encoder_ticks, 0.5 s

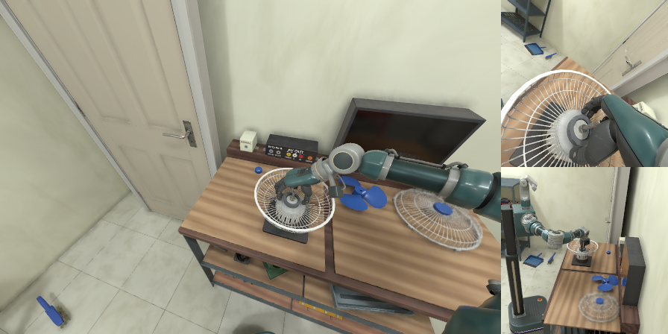R joints 105 74 -114 115 107 -46 -30, 463 -205 134, 0 -1 -100, 47 88 0, 65, tips 15 7 124, 24 87 125, 6 87 125, -10 40 66, -21 39 60. Torso joints 717. Base. Camera 135 -17 596, 74 -10 -67, -14 -99 0
3243,2886,751,3353,3267,1522,1702,65,15,7,124,24,87,125,6,87,125,-10,40,66,-21,39,60,717,0,0,2048

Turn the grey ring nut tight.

3138,2725,865,3131,3515,1159,1024,65,15,7,124,24,86,125,6,87,125,-10,40,65,-21,40,59,718,0,0,2048
